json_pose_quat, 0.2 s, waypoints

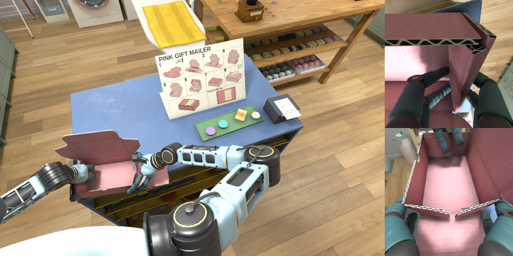R 388 -85 828, 13 74 -66, 99 -17 0, 112, tips 18 -76 125, 19 83 121, -19 70 127, -19 -70 127. L 443 97 826, 41 -6 -91, 14 99 0, 14, tips 25 23 131, 19 -7 128, -19 -3 128, -19 28 134. Base. Camera 26 -212 1627, 53 -17 -83, -27 -96 2
{"right": {"position": [0.388, -0.085, 0.828], "rotation": [0.263, -0.696, -0.589, -0.314], "gripper": 0.112, "thumb": [0.018, -0.076, 0.125], "index": [0.019, 0.083, 0.121], "middle": [-0.019, 0.070, 0.127], "ring": [-0.019, -0.070, 0.127]}, "left": {"position": [0.443, 0.097, 0.826], "rotation": [0.213, 0.068, 0.975, -0.015], "gripper": 0.014, "thumb": [0.025, 0.023, 0.131], "index": [0.019, -0.007, 0.128], "middle": [-0.019, -0.003, 0.128], "ring": [-0.019, 0.028, 0.134]}, "base": [0.000, 0.000, 0.000]}

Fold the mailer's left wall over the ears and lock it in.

{"right": {"position": [0.388, -0.084, 0.827], "rotation": [0.267, -0.693, -0.594, -0.310], "thumb": [0.018, -0.074, 0.125], "index": [0.019, 0.075, 0.125], "middle": [-0.019, 0.070, 0.128], "ring": [-0.019, -0.070, 0.128]}, "left": {"position": [0.448, 0.096, 0.825], "rotation": [0.217, 0.067, 0.974, -0.015], "gripper": 0.000, "thumb": [0.025, 0.019, 0.131], "index": [0.019, -0.002, 0.128]}, "base": [0.000, 0.001, 0.000]}
